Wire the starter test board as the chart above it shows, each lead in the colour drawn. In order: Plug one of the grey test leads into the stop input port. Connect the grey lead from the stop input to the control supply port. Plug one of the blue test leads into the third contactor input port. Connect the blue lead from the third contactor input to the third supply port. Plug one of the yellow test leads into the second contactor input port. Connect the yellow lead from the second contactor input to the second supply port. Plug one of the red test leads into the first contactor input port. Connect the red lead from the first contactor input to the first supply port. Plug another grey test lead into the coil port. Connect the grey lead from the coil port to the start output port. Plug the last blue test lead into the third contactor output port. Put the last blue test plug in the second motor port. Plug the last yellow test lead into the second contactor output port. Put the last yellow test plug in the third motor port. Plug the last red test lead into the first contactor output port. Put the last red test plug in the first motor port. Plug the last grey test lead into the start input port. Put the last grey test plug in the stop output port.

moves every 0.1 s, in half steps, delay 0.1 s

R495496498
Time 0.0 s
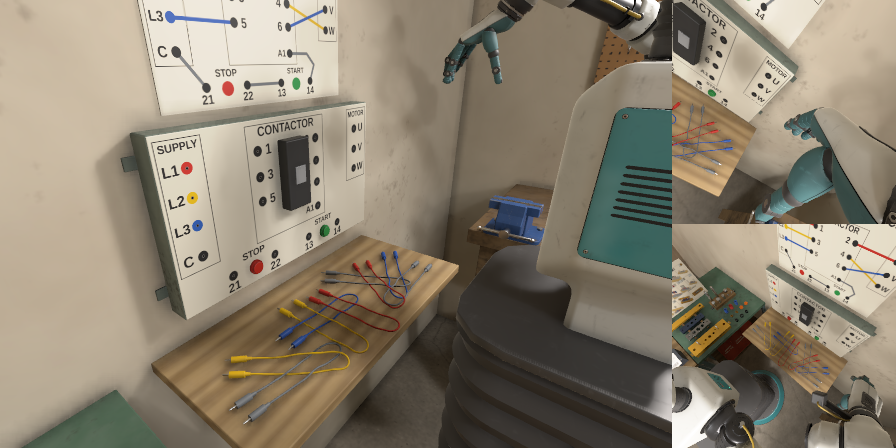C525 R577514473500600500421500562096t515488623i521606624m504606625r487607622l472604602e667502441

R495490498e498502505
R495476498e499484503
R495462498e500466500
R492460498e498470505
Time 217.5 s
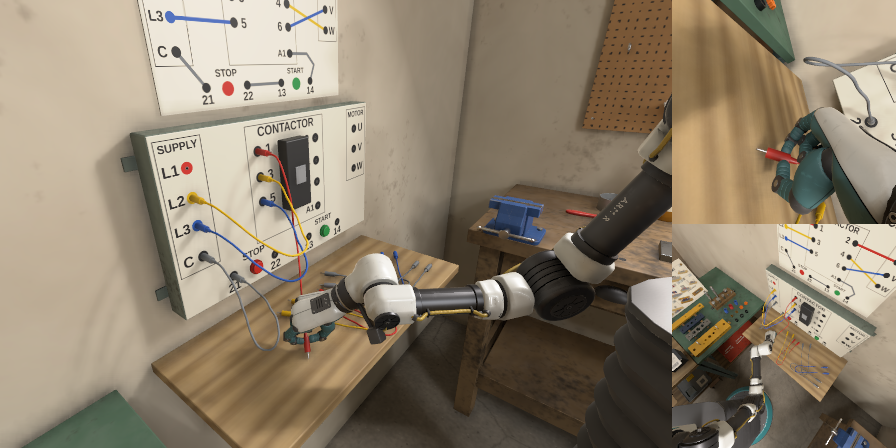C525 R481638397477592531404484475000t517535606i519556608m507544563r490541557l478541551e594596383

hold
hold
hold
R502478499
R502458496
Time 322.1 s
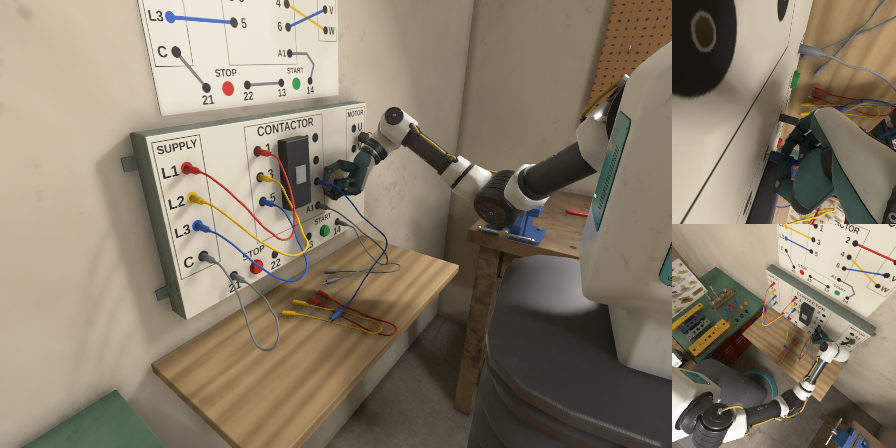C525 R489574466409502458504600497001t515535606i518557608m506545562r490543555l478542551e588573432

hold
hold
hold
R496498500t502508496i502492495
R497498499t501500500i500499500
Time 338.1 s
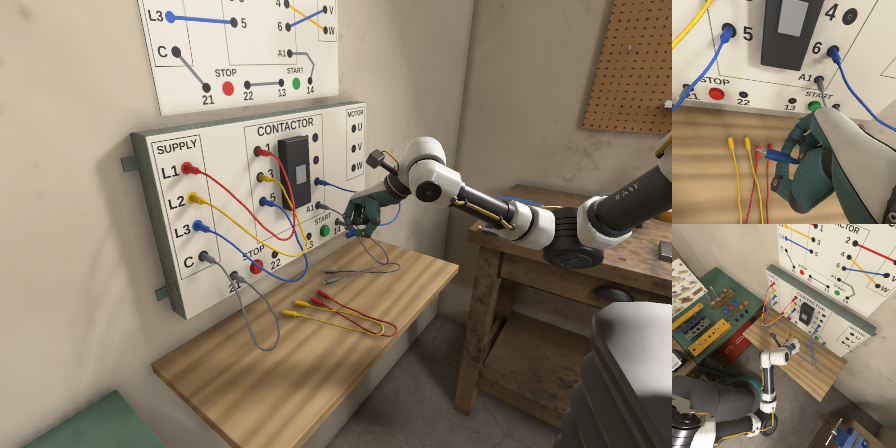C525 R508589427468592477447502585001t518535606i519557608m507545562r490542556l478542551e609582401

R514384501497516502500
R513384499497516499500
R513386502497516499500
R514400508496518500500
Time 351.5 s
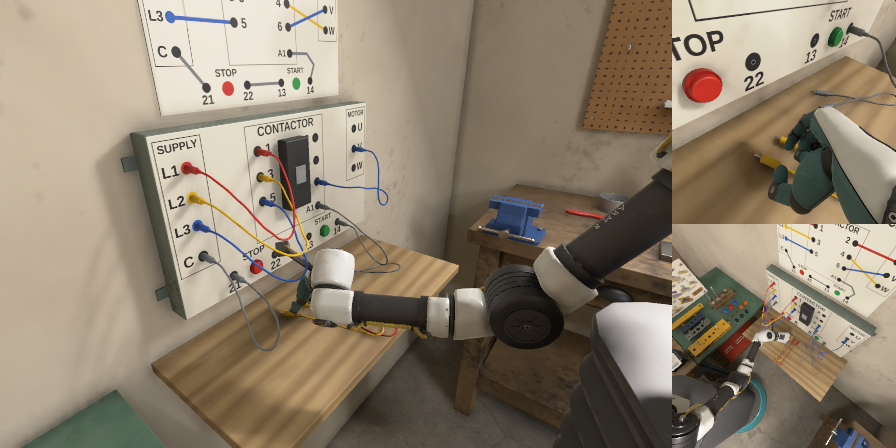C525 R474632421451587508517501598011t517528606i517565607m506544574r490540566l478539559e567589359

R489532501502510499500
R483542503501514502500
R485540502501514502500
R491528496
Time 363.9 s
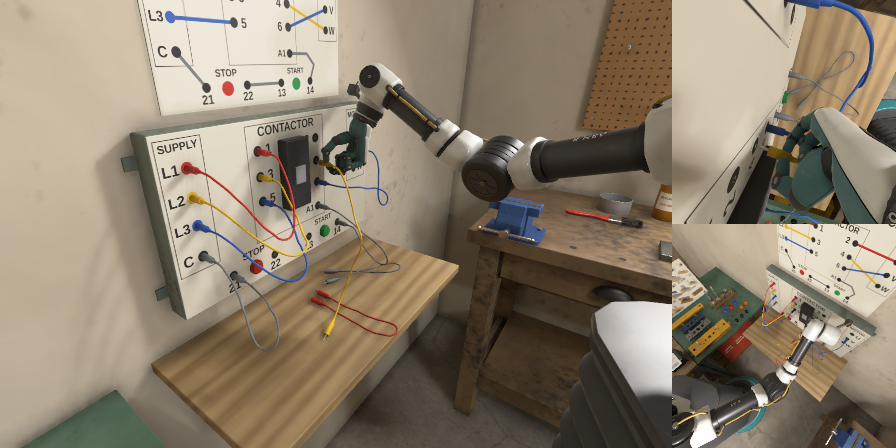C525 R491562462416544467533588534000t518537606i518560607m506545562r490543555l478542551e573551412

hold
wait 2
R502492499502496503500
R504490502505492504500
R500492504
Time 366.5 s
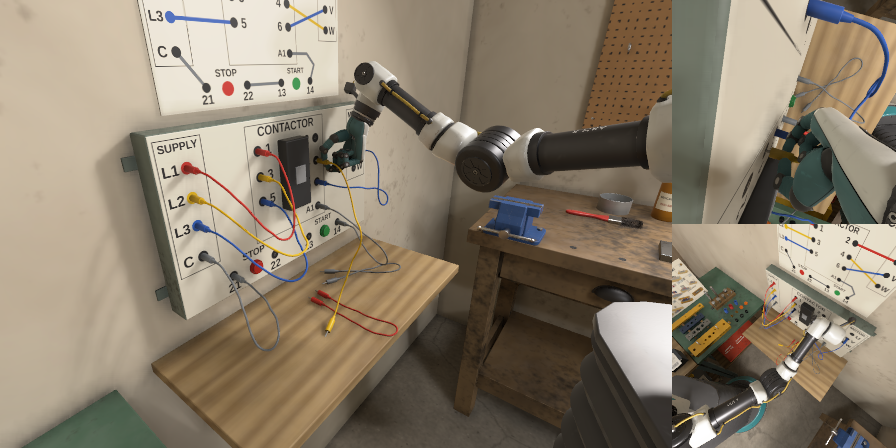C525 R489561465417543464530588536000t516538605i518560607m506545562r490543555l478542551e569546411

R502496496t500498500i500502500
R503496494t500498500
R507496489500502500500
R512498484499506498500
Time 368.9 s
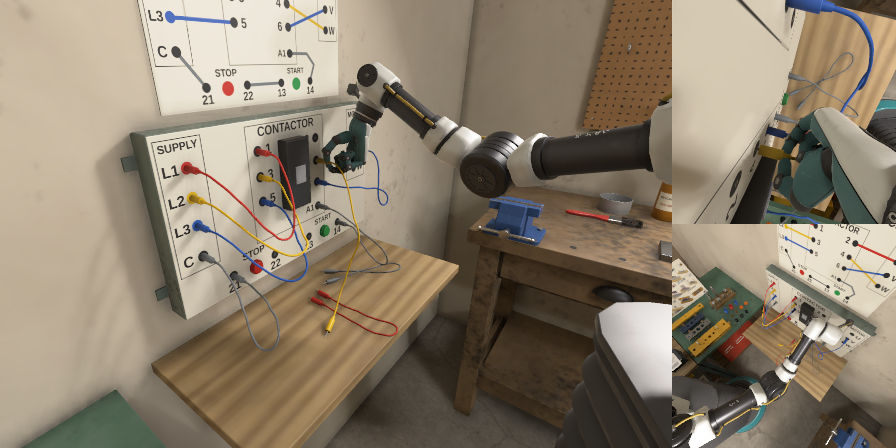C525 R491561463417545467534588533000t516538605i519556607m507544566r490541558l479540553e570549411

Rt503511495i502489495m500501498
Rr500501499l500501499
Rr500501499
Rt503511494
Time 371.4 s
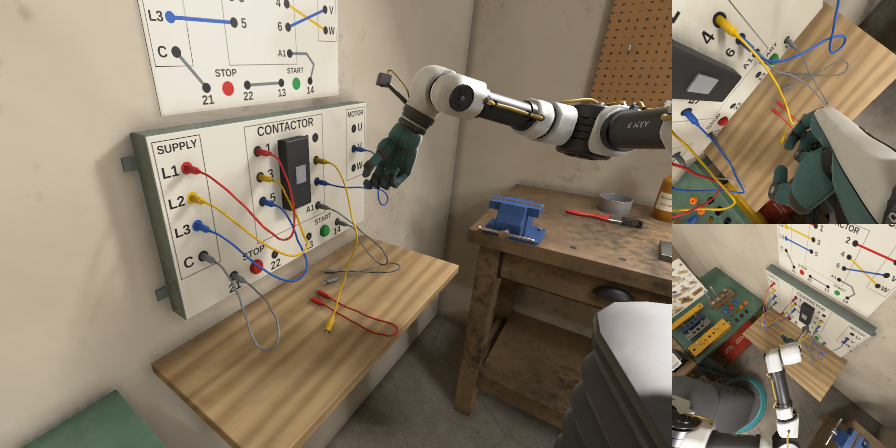C525 R513561424434554448507573568011t517528607i517565607m507543574r490540566l479539559e621537426

hold
hold
R498496497
R495496496
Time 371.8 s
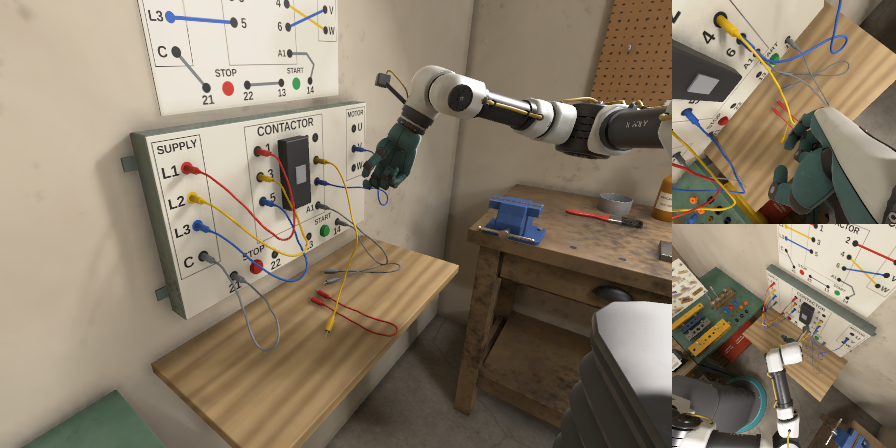C525 R512561424434554448507574567011t517528607i517565607m507543574r490540566l479539559e621537426

R494498497
hold
hold
hold
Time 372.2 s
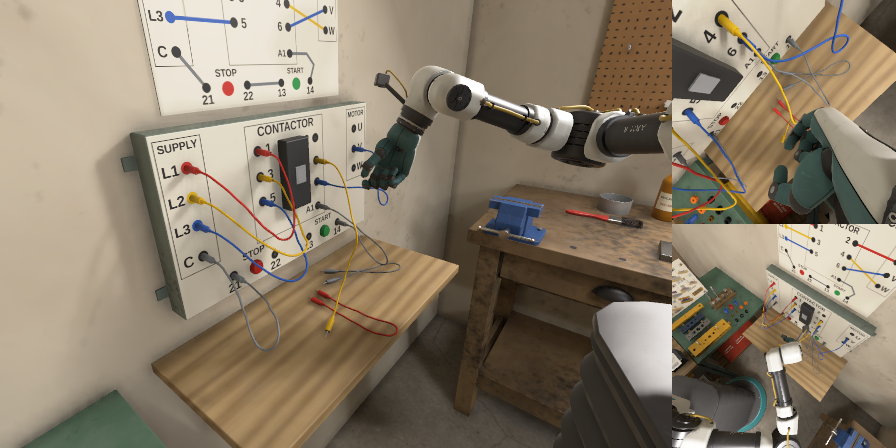C525 R512561424434554448507574567011t517528607i517565607m507543574r490540566l479539559e620541425

hold
B499499500
B496496502
B493491505
B489485507
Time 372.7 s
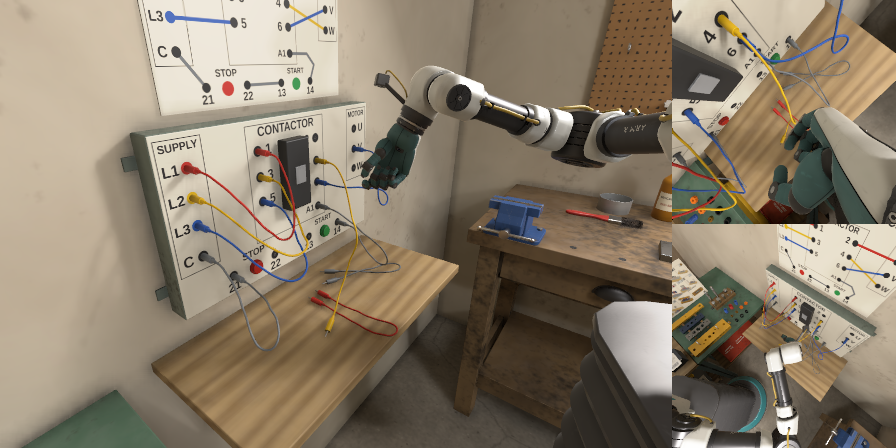C525 R512561424434554448507573567011t517528607i517565607m507543574r490540566l479539559e620541426

B485480508
B481476510
B479473512
B477471514
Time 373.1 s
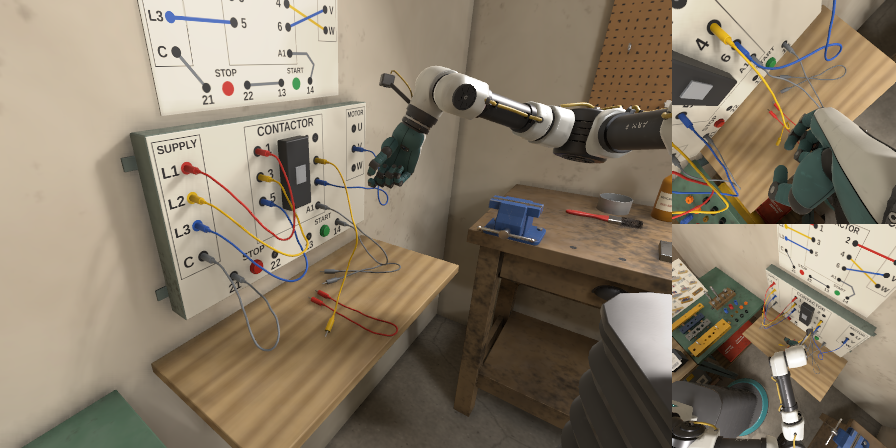C525 R516561429436554446505574568011t517528607i517565607m507543574r490540566l479539559e625540432

B476468515
B475467515
B474466515
B474467515
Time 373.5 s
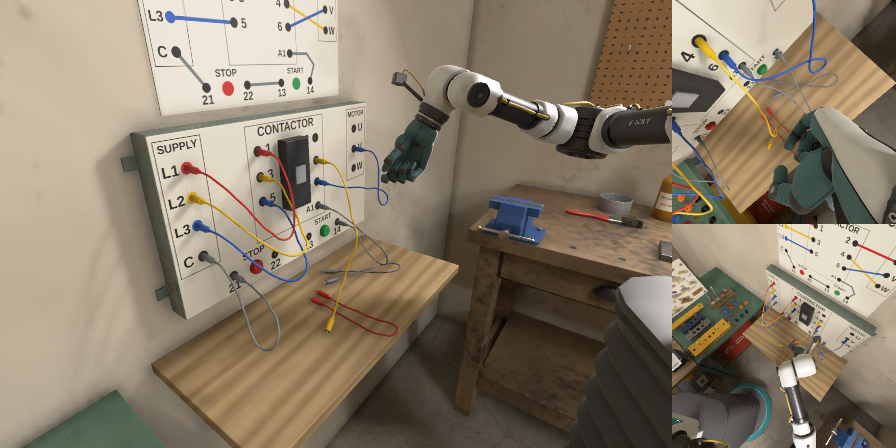C525 R524561435438554444502573568011t517528607i517565607m507543574r490540566l479539559e632541443

B475468515
B477471514
B479473512
B482477510
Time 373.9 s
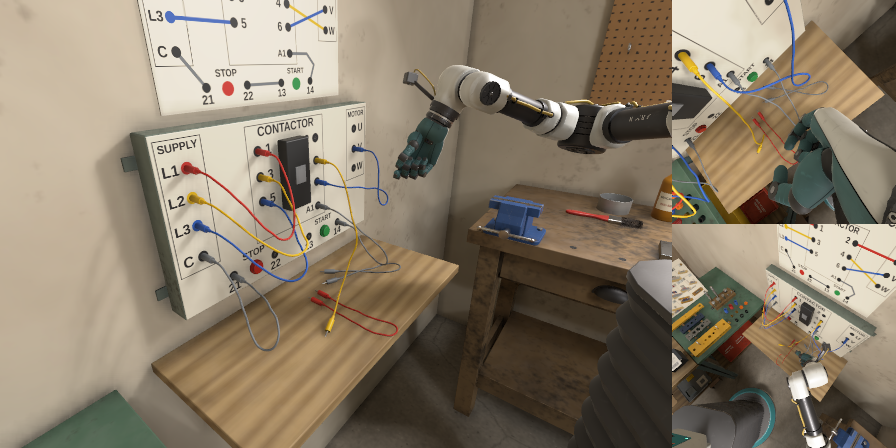C525 R532561442440554441499574568011t517528607i517565607m507543574r490540566l479539559e639541454

B485480509
B489485507
B493490504
hold
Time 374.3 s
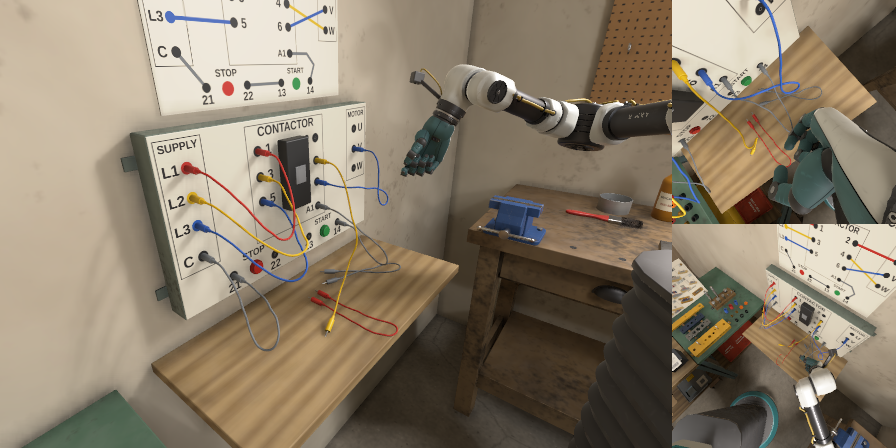C525 R537561447442554439498574568011t517528607i517565607m507543574r490540566l479539559e643541462

hold
hold
R495506475507488501500
R499516457517474502500
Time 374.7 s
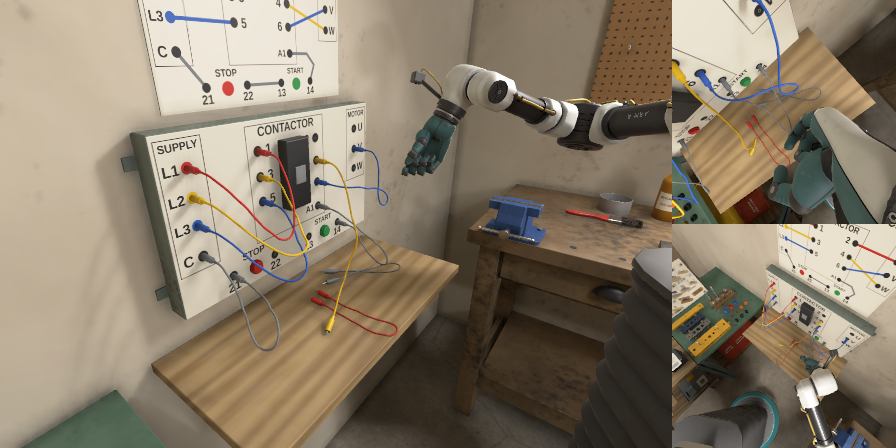C525 R537561447442554439498573568011t517528607i517565607m507543574r490540566l479539559e644541463

R499520445520466503500
R498518444521466504500
R496516445522468506500
R494516444524468505500
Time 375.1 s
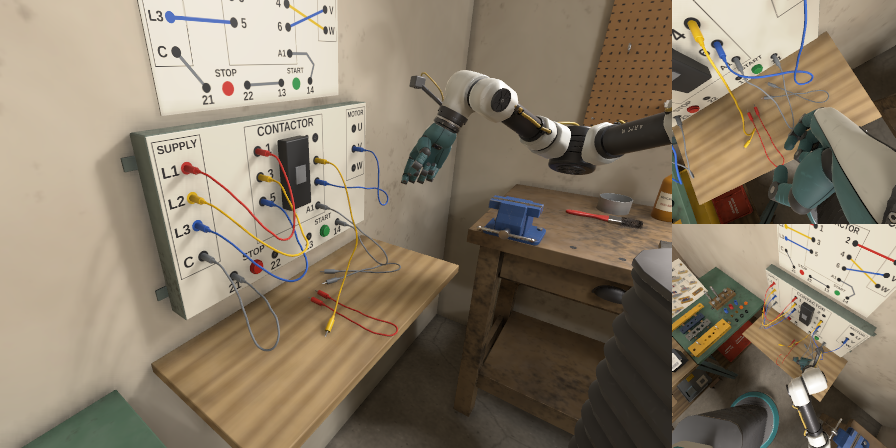C525 R537565438454561436482565574011t517528607i517565607m507543574r490540566l479539559e637556457

R493518447524468505500
R489522449523468508500
R488526454523468508500
R484530456523468508500
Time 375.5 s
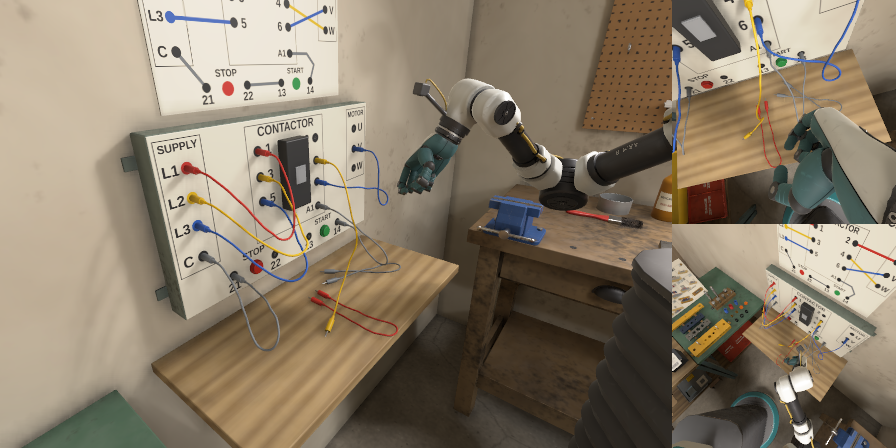C525 R536569428465569437462551577011t517528607i517565607m507543574r490540566l479539559e628572444

R481538458523468508500
R475550459523468508500
R468562460523468508500
R463572463523468508500
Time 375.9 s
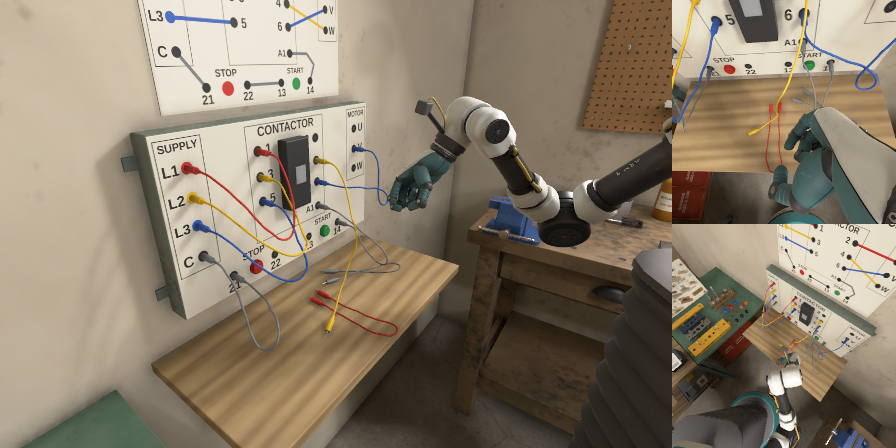C525 R533577420475577442443537573011t517528607i517565607m507543574r490540566l479539559e620586426

R461582467525468507500
R460588470525468507500
R459590473525470507500
R458592475525470507500
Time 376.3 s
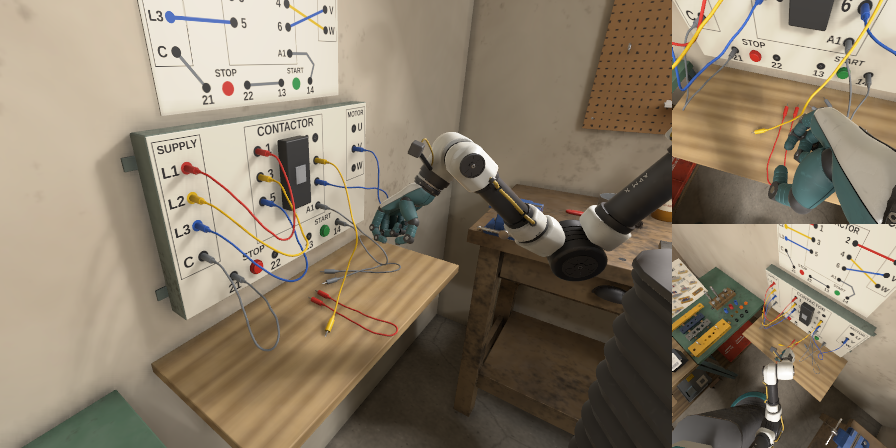C525 R525594414483585450426523563011t517528607i517565607m507543574r490540566l479539559e617593407

R461592476525470507500
R463590480524470510500
R467586482524470510500
R467578486524474510500
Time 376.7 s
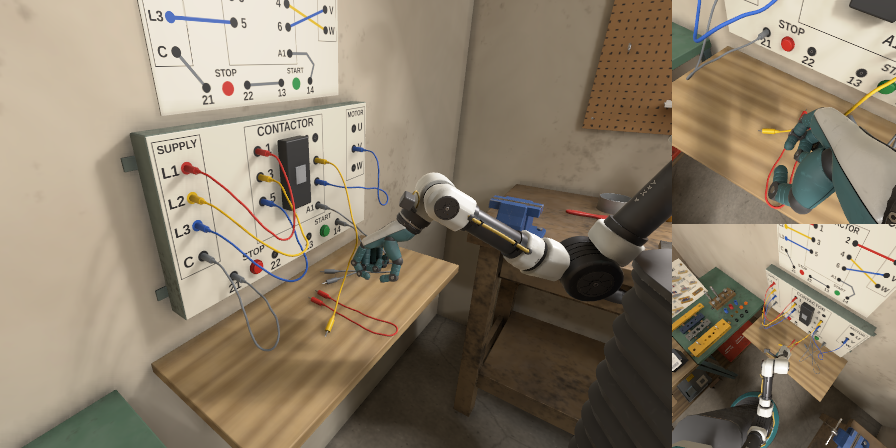C525 R517613410489592461413510548011t517528607i517565607m507543574r490540566l479539559e616596396

R458562499518480508500
R444548511510488506500
R434534521505496504500
R435526523
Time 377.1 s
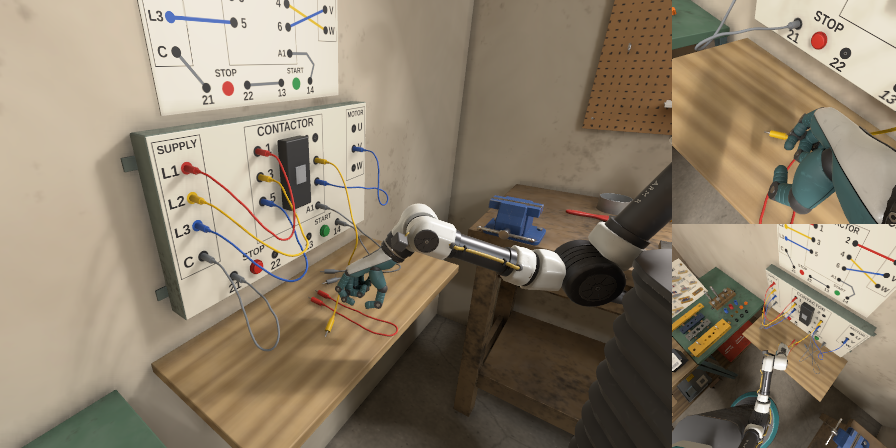C525 R508627409490595471406501535011t517528607i517565607m507543574r490540566l479539559e612595393

R457512517
R484500509
hold
hold
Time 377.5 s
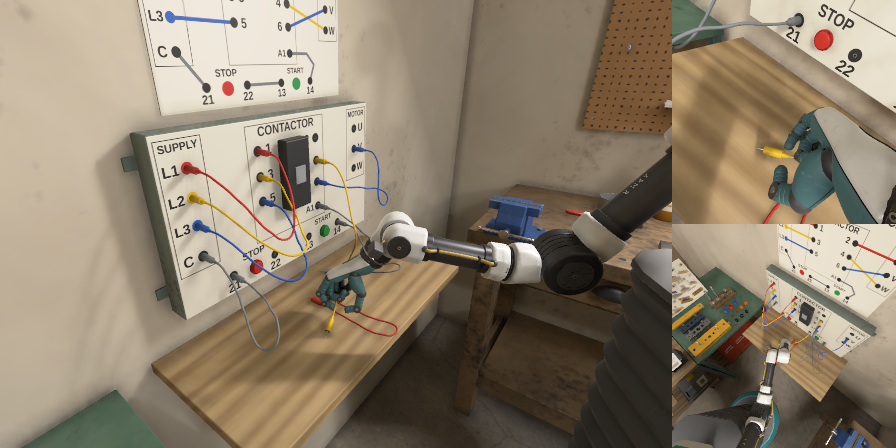C525 R499631413490595472406500535011t517528607i517565607m507543574r490540566l479539559e604590394

hold
hold
hold
R501498502
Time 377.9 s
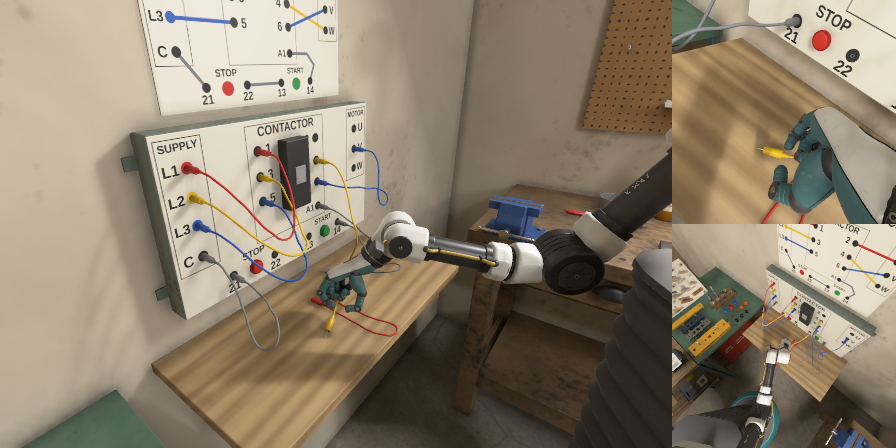C525 R499631413489595472406500535011t517528607i517565607m507543574r490540566l479539559e604590394

hold
hold
hold
R492512498500498500500
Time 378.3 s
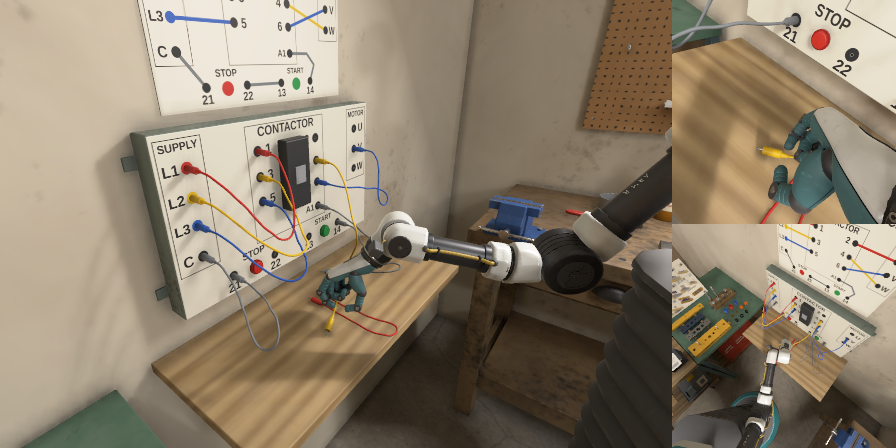C525 R499631413489595472406500535011t517528607i517565607m507543574r490540566l479539559e604590394

R480528497
R476534498500498500500
R478530498
R488524500
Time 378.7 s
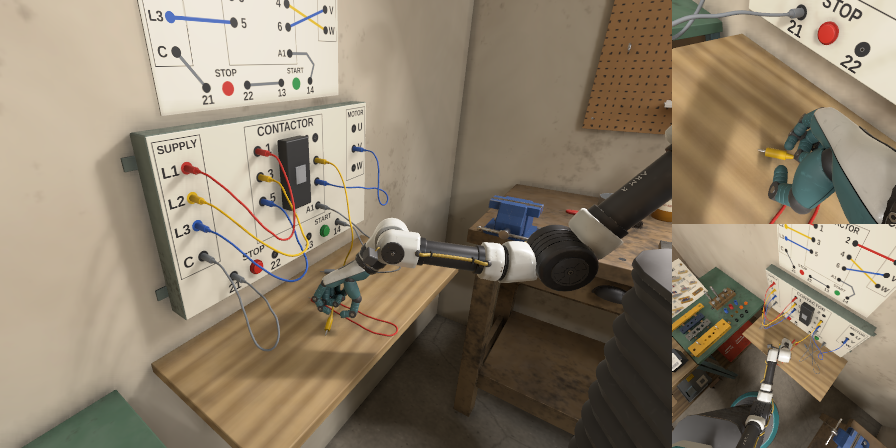C525 R496636413490595471406500534011t517528607i517565607m507543574r490540566l479539559e600588394

R497520502
R502514503
R502512503
R503506501
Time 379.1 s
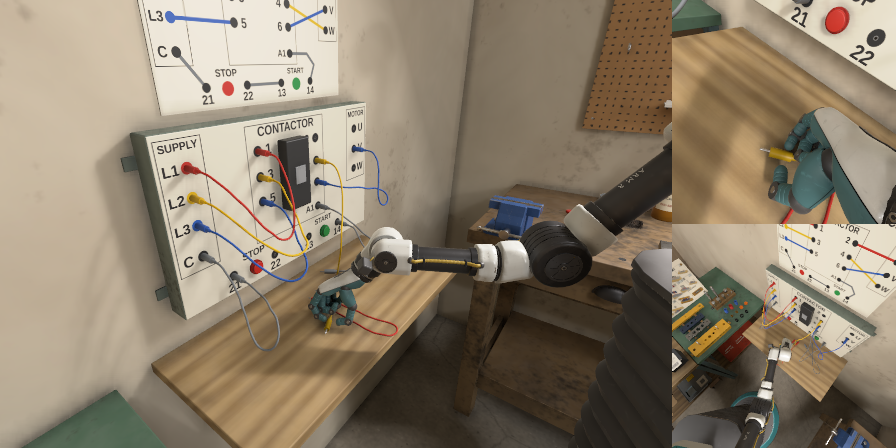C525 R494641414490595472406500534011t517528607i517565607m507543574r490540566l479539559e598586395

hold
hold
R502496499t500505499i500496500
hold
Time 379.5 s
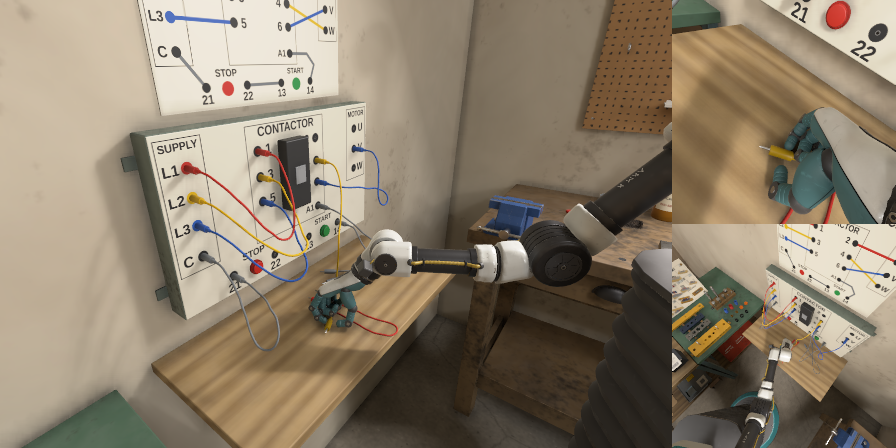C525 R495643414490595472406500534011t517528607i517566607m507543574r490540566l479539559e598586395

Ri500496501
Ri500495500
Rt500501500
Rt500502501i500495500
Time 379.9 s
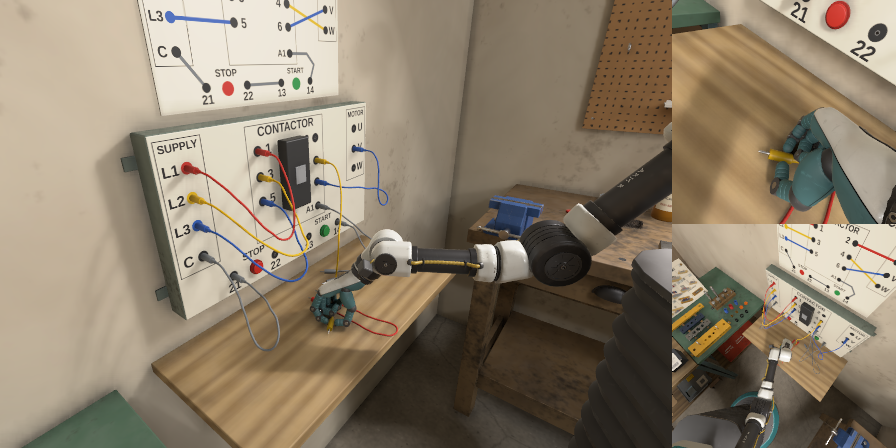C525 R494643414490595472406500534004t517533606i518561608m507543574r490540566l479539559e598586395

Rt500501500i500495500
Rt501502498i501496498m500500499
Rt501509495i502491494m500500497r500500497l500500498
Rt502516492i503486491
